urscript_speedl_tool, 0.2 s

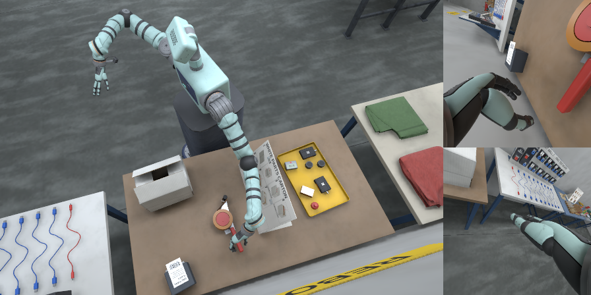R -638 1100 917, 9 98 15, -52 17 -84, 41, tips 58 74 73, 29 123 78, 5 132 82. L 60 1327 107, 18 88 -43, 92 0 38, 43, tips 12 -12 104, 18 -67 105, 4 -68 106. Base. Camera 1480, -2 90 43, 100 2 0

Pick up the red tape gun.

speedl(in_tool([0.000, 0.000, 0.000, 0.00, 0.00, 0.00]), a=5) # right
rq_move(124) # right
set_thumb([0.000, 0.000, 0.000]) # right
set_index([0.000, 0.000, 0.000]) # right
set_middle([0.000, 0.000, 0.000]) # right
speedl(in_tool([0.102, 0.024, 0.178, -0.02, 0.01, -0.04]), a=5) # left
rq_move(117) # left
set_thumb([0.000, 0.000, 0.000]) # left
set_index([0.000, 0.000, 0.000]) # left
set_middle([0.000, 0.000, 0.000]) # left
set_base([0.000, 0.000, 0.00])
